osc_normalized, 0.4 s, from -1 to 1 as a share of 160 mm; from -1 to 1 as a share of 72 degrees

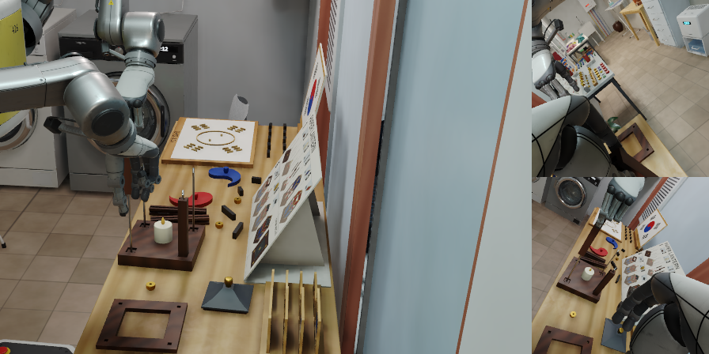R 483 -352 301, 1 0 -100, 27 96 0, 45, tips 14 20 134, 26 81 135, 7 81 135, -11 43 71. L 402 -72 305, 1 -2 -100, 1 100 -2, 7, tips 16 -34 134, 17 -66 136, 7 -49 68, -11 -47 61. Base. Camera 775 -1409 842, -5 91 -41, 100 8 4

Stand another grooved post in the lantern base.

[0.001, -0.001, -0.001, 0.000, 0.000, 0.000, 0.12, 0.000, 0.000, 0.000, 0.000, 0.000, 0.000, 0.000, 0.000, 0.000, 0.000, 0.000, 0.000, -0.017, 0.023, -0.358, -0.030, 0.122, 0.007, 1.00, 0.000, 0.000, 0.000, 0.000, 0.000, 0.000, 0.000, 0.000, 0.000, 0.000, 0.000, 0.000, -0.001, -0.001, -0.001]
